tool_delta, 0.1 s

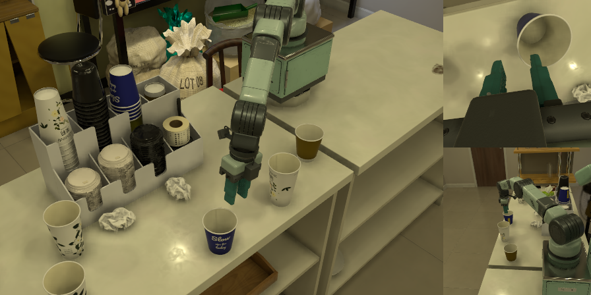R 38 879 887, -11 99 -9, -73 -14 -67, 34. Camera 1032, 0 63 77, 100 0 0

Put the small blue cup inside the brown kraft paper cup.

R501503507499500500500
